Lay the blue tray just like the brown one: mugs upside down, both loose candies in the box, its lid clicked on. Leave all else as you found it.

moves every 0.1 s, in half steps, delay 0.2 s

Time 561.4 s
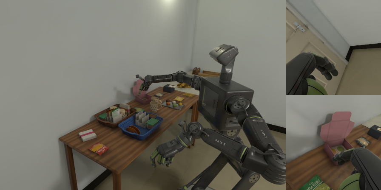C521 R496653661459590517527494596096t515488623i524605624m506606625r490540566l478539560e584615634 L521649417483598497597517516047t515484624i524422625m506422625r490460566l479461560e614613375

R496584535499534508500
R497568523500524506500
R499550513500514504500
R500524504
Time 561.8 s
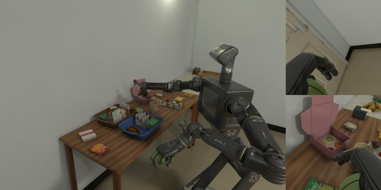C521 R495671670460588526552499585096t515488623i524605624m506606625r490540566l478539560e576628627 L521649417483598497597517516047t515484624i524422625m506422625r490460566l479461560e614612375

hold
hold
R503496499500500500500
hold
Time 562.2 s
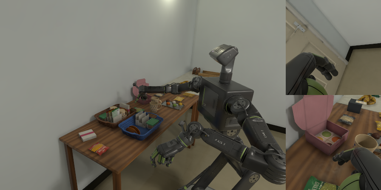C521 R494676671460587527555500583096t515488623i524605624m506606625r490540566l478539560e575630625 L521649417483598497597518516047t515484624i524422625m506422625r490460566l479461560e614612375

R500508500
R499528502
R497550503
R497570503
R498574504
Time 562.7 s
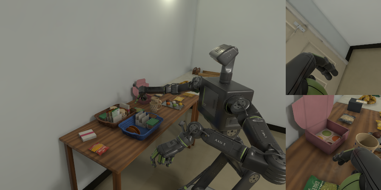C521 R494680672460588527556500583096t515488623i524605624m506606625r490540566l478539560e574633623 L521649417483598497597517516047t515484624i524422625m506422625r490460566l479461560e614612375

R500566500
R501552498
R503540499
R503530499
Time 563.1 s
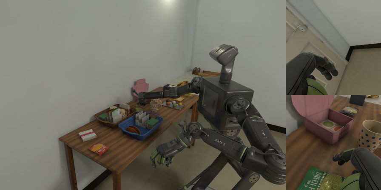C521 R493694673460588527556500583096t515488623i524605624m506606625r490540566l478539560e571637619 L521649417483598497597517516047t515484624i524422625m506422625r490460566l479461560e614612375

R503522499
R503512499
hold
R501500498
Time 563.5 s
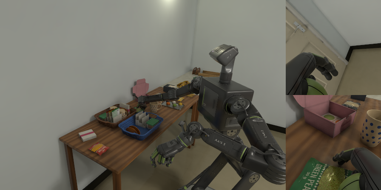C521 R493703673460588527556500583096t515488623i524605624m506606625r490540566l478539560e568640615 L521649417483598497597518516047t515484624i524422625m506422625r490460566l479461560e614612375

hold
hold
R502498501499500502500
R502496501t500505501i500493501m500494500
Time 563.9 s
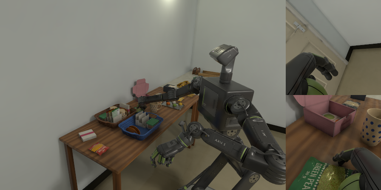C521 R493703672460588527556499583096t515488623i524605624m506607625r490540566l478539560e568640615 L521649417483598497597518516047t515484624i524422625m506422625r490460566l479461560e614612375

Rt500512501i500485501m500487500
Rt500512501i500486501
Rt500513500i500489500m500487500
Rt500512500i500496500m500487500
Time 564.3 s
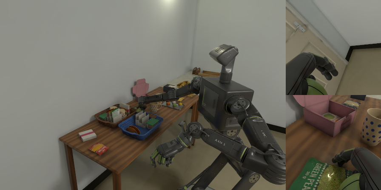C521 R493703673460587527556500583092t515493624i524598626m506602625r490540566l478539560e568640615 L521649417483598497597517516047t515484624i524422625m506422625r490460566l479461560e614612375

Rt500506500i500496500m500494500
Rt500506500i500496500m500495500
Ri500499500m500499500r500500499
Rr500500498l500500498
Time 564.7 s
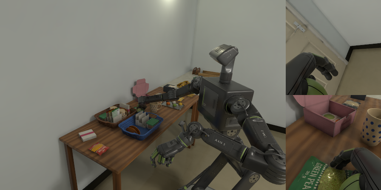C521 R493703673460587527556500583067t515506624i524588626m507588625r490540566l478539560e568640615 L521649417483598497597517516047t515484624i524422625m506422625r490460566l479461560e614612375

Rt500504500i500499500m500498500r500500497
Ri500499500l501500498
Rr500501498l501500498
Rt500503500i500498500
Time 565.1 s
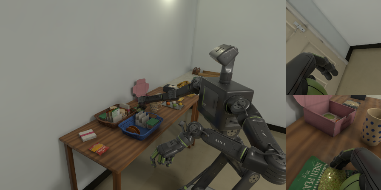C521 R493703673460587527556500583064t515508624i524588625m507588625r490540564l478539558e568640615 L521649417483598497597517516047t515484624i524422625m506422625r490460566l479461560e614612375

R503494499m500498500
R503484499
R503470499t500503500m500498500
R503450499e511480522
R504434502m500498500e512474529
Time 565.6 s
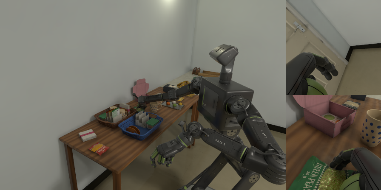C521 R493700673460587527556500583061t515510624i524586625m507586625r490541563l479539556e570639616 L521649417483598497597517516047t515484624i524422625m506422625r490460566l479461560e614612375

R505416513502502496500t500503500i500498500e508466527
R505404524506500492500e503462525
R507396531514492486500m500498500
R511402531522480479500
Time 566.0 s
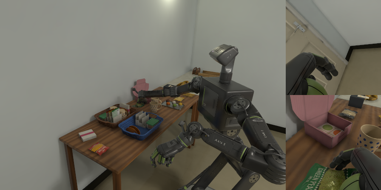C521 R494683675462588529556497583059t515511624i524585625m507586625r490541563l479539556e572632622 L521649417483598497597518516047t515484624i524422625m506422625r490460566l479461560e614612375

R513410527529472473500
R513420521534466471500t500501500l500500501
R514428512534462471500r500500501
R517434507531462472500
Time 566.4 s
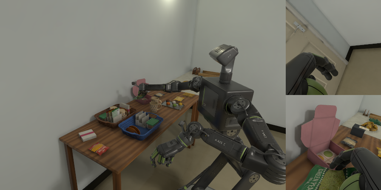C521 R496664682472587540536471588058t515512624i524584625m507585625r490541563l479539557e577623629 L521649417483598497597517516047t515484624i524422625m506422625r490460566l479461560e614613375

R516438502529462471500l500500501
R517442496529460471500r500500501
R520446489529458471500
R520452482529458471500
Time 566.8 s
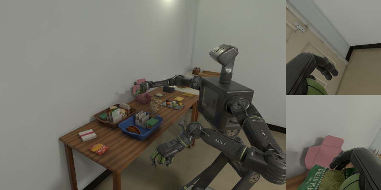C521 R499652683477583551506449586058t515511624i524584625m507585625r490541564l479539558e584614634 L521649417483598497597518516047t515484624i524422625m506422625r490460566l479461560e614613375

R521458476529458473500
R521464470526458474500e518392494
R523470464526458474500
R525474461526458474500
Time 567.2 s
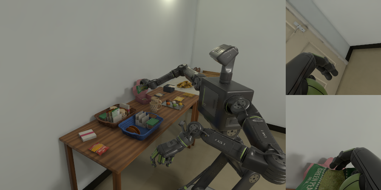C521 R503642680476575562468434568058t515511624i524584625m507585625r490541564l479539558e590590638 L521649417483598497597517516047t515484624i524422625m506422625r490460566l479461560e614613375

R525482454526456474500
R524486447527454477500
R524492443526454478500
R525498439526454478500
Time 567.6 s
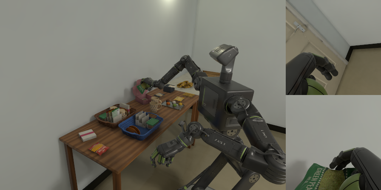C521 R507638669467566567434433534058t515511624i524584625m507585625r490541564l479539558e594568633 L521649417483598497597517516047t515484624i524422625m506422625r490460566l479461560e614612375

R524504436526454478500
R523508434526454478500e497466481
R522512431528454479500e492472484
R522516431527454481500e492482488
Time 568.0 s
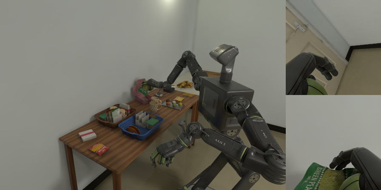C521 R511638657456560567420440501058t515511624i524584625m507585625r490541564l479539558e595561631 L521649417483598497597517516047t515484624i524422625m506422625r490460566l479461560e614612375

R520518430527452481500e491486490
R519522432529452482500e489490491
R519524432528454484500e486494492
R520528430528454484500e483498495
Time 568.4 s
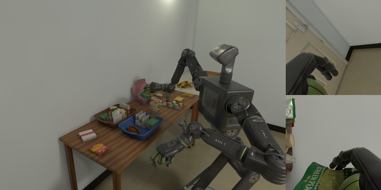C521 R516643641440553560420459456058t515511624i524584625m507585625r490541564l479539558e593556627 L521649417483598497597518516047t515484624i524422625m506422625r490460566l479461560e614613375

R520536426528454484500e478504500
R519542423528456485500e477514503
R515540439519468491500
R511530459510482496500
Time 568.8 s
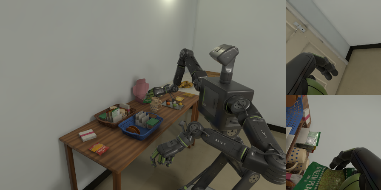C521 R519649626429549550434479428058t515511624i524584625m507585625r490541564l479539558e590556627 L521648417483598497597518516047t515484624i524422625m506422625r490460566l479461560e614612375

R507516479504492500500
R503504493
hold
hold
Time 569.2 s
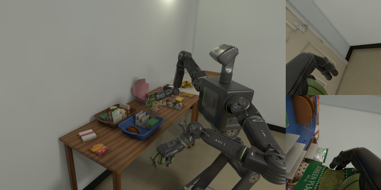C521 R520655619425548545443486419058t515511624i524584625m507585625r490541564l479539558e587561629 L521649417483598497597518516047t515484624i524422625m506422625r490460566l479461560e614612375

hold
hold
R502498501
hold
R500498500
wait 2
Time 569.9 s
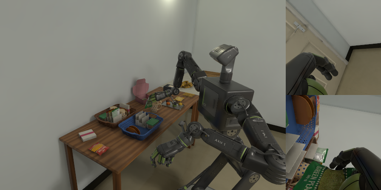C521 R520655619425548545443486419058t515511624i524584625m507585625r490541564l479539558e587561629 L521649417483598497597518516047t515484624i524422625m506422625r490460566l479461560e614612375

R479498489495498496500
R453498478489494489500
R432502470487492484500e488502497
R425510467486492481500e483518504
R443524474487494484500e486534512
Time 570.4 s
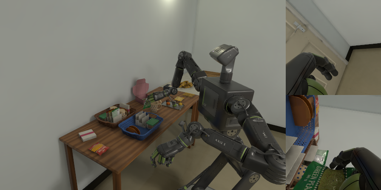C521 R515655616426552542444485419058t515511624i524584625m507585625r490541564l479539558e587561629 L521649417483598497597518516047t515484624i524422625m506422625r490460566l479461560e614612375

R472534490491496490500e491542516
R492540499492496492500e496542516
R499540502494498493500
R499538502495498491500
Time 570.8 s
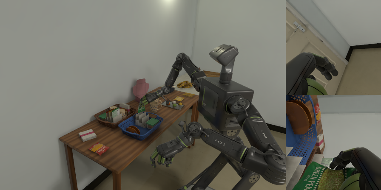C521 R503662611431564533446485417058t515511624i524584625m507585625r490541564l479539558e584569631 L521649417483598497597517516047t515484624i524422625m506422625r490460566l479461560e614613375

R499538502495498491500
R499532502496500494500
R500526500497500497500
R500522500
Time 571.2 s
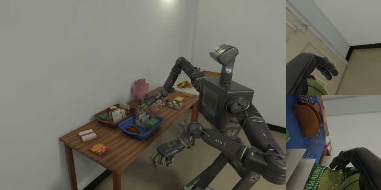C521 R502670612434569530446484417058t515511624i524584625m507585625r490541564l479539558e584576634 L521649417483598497597518516047t515484624i524422625m506422625r490460566l479461560e614613375

R502520501498500499500
R505512504
R507504505
R507498505501498498500
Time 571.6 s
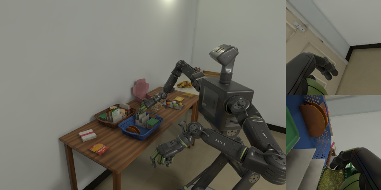C521 R502676612436571529446484418058t515511624i524584625m507585625r490541564l479539558e585583635 L521649417483598497597517516047t515484624i524422625m506422625r490460566l479461560e614613375

R505498504503498497500
R501498498506500496500
R499500493506500496500
R500498496503500497500
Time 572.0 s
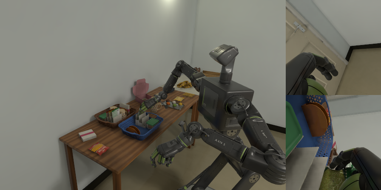C521 R503677613436571529446485417058t515511624i524584625m507585625r490541564l479539558e585582635 L521649417483598497597517516047t515484624i524422625m506422625r490460566l479461560e614613375

hold
R503498499
hold
hold
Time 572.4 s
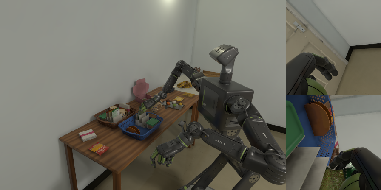C521 R502677613438572531446489417058t515511624i524584625m507585625r490541564l479539558e585582635 L521649417483598497597517516047t515484624i524422625m506422625r490460566l479461560e614613375

Rt500499500i500502500m500501500r500500501l500500501
Rt500491501i500508501m500508500
Rt500482500i500513501m500516500
Rt500481499i499513500m500516500r500500501l501500501
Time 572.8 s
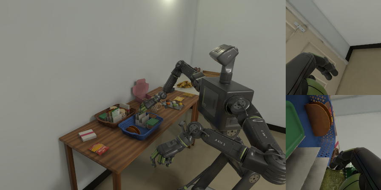C521 R502677613438572531446489417063t515509625i524587626m507587625r490541565l478539559e585582635 L521649417483598497597517516047t515484624i524422625m506422625r490460566l479461560e614613375

Ri499509500m500511500
Ri500506499
hold
hold
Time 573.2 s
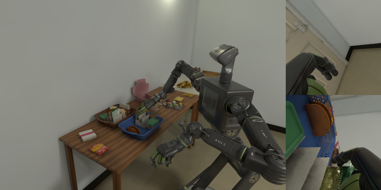C521 R502677613438572531446489417096t515491624i523602626m507603626r490541566l479539560e585582635 L521649417483598497597517516047t515484624i524422625m506422625r490460566l479461560e614613375

hold
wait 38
R510482496
R518468492
R522460489
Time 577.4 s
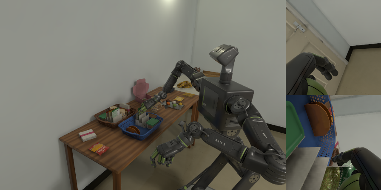C521 R502677613438572531446489417096t515490624i524603625m507603626r490541566l479539560e585582635 L521649417483598497597517516047t515484624i524422625m506422625r490460566l479461560e614613375

R522458489e491442479
R522448489
R522438489
R520426484498502499500
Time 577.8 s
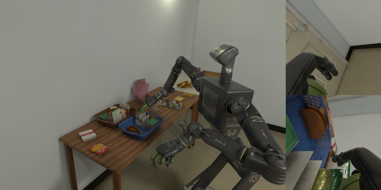C521 R506670611438572531446489417096t515490624i524603625m507603626r490541566l479539560e584572632 L521649417483598497597517516047t515484624i524422625m506422625r490460566l479461560e614613375

R519420475492502499500e523424466
R507430451476502495500e526450478
R492446425461504490500e525486497
R478466411453506489500e510516513
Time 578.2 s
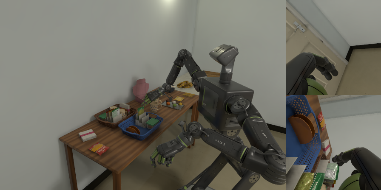C521 R510653606439574528445485418096t515490624i524603625m507603626r490541566l479539560e588554624 L521648417483598497597518516047t515484624i524422625m506422625r490460566l479461560e614612375

R474480405452506491500e492536520
R473492404454504492500e477550523
R471498403456504491500e469562524
R468502405454504490500e464580524
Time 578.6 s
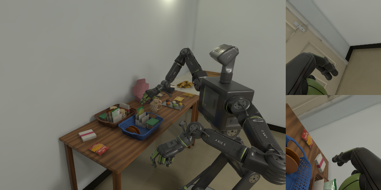C521 R506647585445584503440463429096t515490624i524603625m507603626r490541566l479539560e587560628 L521649417483598497597518516047t515484624i524422625m506422625r490460566l479461560e614612375

R470504410452504491500e468594526
R477504430457504493500
R485504453469504496500
R492502477484502498500
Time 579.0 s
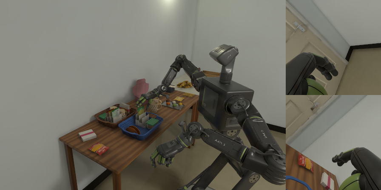C521 R500648567451585479435449444096t515490624i524603625m507603626r490541566l479539560e581572632 L521649417483598497597517516047t515484624i524422625m506422625r490460566l479461560e614613375

hold
hold
hold
B500499498
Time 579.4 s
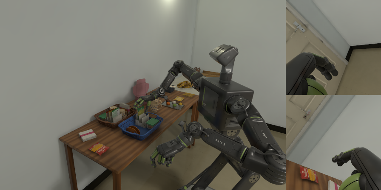C521 R498649560453582468432443453096t515490624i524603625m507603626r490541566l479539560e579582633 L521649417483598497597518516047t515484624i524422625m506422625r490460566l479461560e614613375

B501497494
B501494487
B502491480
B502489473
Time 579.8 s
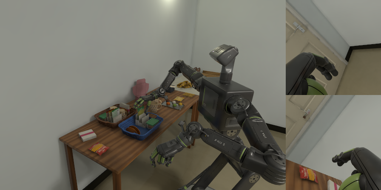C521 R498648561453582468432443453096t515490624i524603625m507603626r490541566l479539560e580582634 L521649418483598497597518516047t515484624i524422625m506422625r490460566l479461560e613613375

R503498503 B503486467
B503483460
B503480454
B503477449
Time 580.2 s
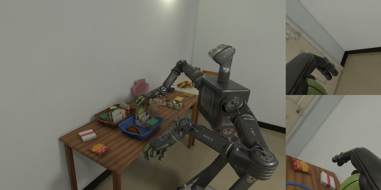C521 R501648578450582473428443460096t515490624i524603625m507603626r490541566l479539560e592582645 L511649433483598499598517507047t515484624i524422625m506422625r490460566l479461560e597613384

B504475443
B504473438
B504471433
B504469430
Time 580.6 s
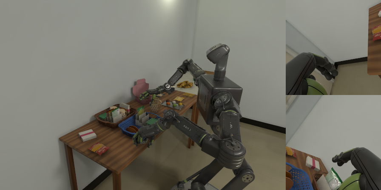C521 R511648606446582481423443472096t515490624i524603625m507603626r490541566l479539560e613582659 L498649462483598501598517491047t515484624i524422625m506422625r490460566l479461560e574613401

B505468426
B505467423
B504465419
B504464417
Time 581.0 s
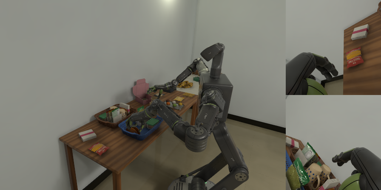C521 R532648642443582493419443489096t515490624i524603625m507603626r490541566l479539560e642582671 L487649504483598505594517470047t515484624i524422625m506422625r490460566l479461560e548613428

B505463416
B505463415
B505463415
R503498499 B505463415
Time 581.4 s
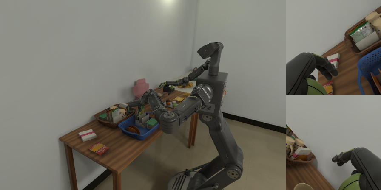C521 R564648676443582507418443509096t515490624i524603625m507603626r490541566l479539560e679582677 L487649553485598509584517448047t515484624i524422625m506422625r490460566l479461560e527613465

B505463415
B504463416
B504465419
B504466421
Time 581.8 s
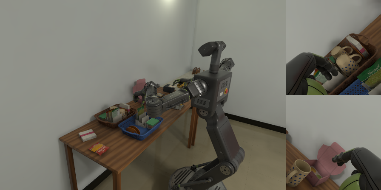C521 R604649702447582521423443530096t515490624i524603625m507603626r490541566l479539560e716582674 L499649603488598512568517428047t515484624i524422625m506422625r490460566l479461560e515613507

B504467424
B504468427
B505470431
B505472436
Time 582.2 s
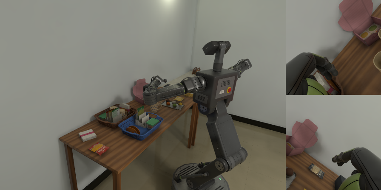C521 R647649715453582533433443547096t515490624i524603625m507603626r490541566l479539560e748582662 L521649643491598515549517415047t515484624i524422625m506422625r490460566l479461560e514613546

B504474441
B503477446
B503479451
B503482457
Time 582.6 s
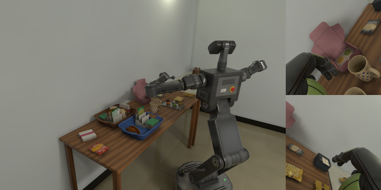C521 R683649719460582541443443559096t515490624i524603625m507603626r490541566l479539560e771582648 L545649673494598516532517407047t515484624i524422625m506422625r490460566l479461560e520613577

B503484463
B502487470
B502490477
B502493483
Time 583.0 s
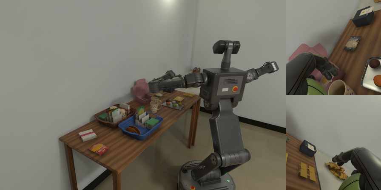C521 R704649718465582545450443565096t515490624i524603625m507603626r490541566l479539560e781582640 L562648687496598517521517404047t515484624i524422625m506422625r490460566l479461560e525613592

B501496490
hold
hold
L511510515501496498500t500503500i500498500m500498500
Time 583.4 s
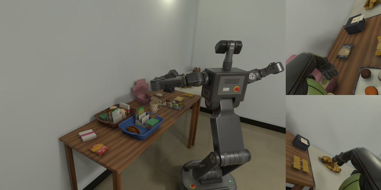C521 R714649717468582547453443567096t515490624i524603625m507603626r490541566l479539560e787582634 L571649694497598517516517403047t515484624i524422625m506422625r490460566l479461560e528613600

L527524539502492494500t500515500i500486500m500486500
L542536561504482486500t500526499i500475500m500474500
L549540570506472481500t500524499i500476499m500475500
L553544576507466477500t500516498
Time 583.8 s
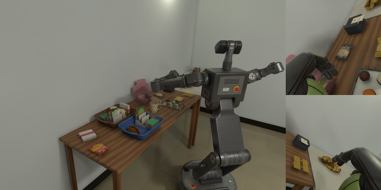C521 R713648716468582547453443567096t515490624i524603625m507603626r490541566l479539560e787582635 L574652699499598518521518404062t515492625i524414626m506414625r490460566l479461560e532620610

L553542576508464475500
L552542573508462475500
L552544573507462477500
L550548573508462475500e578544563
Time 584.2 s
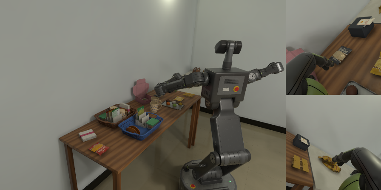C521 R714649717468582547453443567096t515490624i524603625m507603626r490541566l479539560e787582635 L586662716511597523547516413096t515512623i524395624m506394625r490460566l479461560e546635626

L550550573509460473500
L547552569510458472500
L543556559510458472500
L529550540507468479500
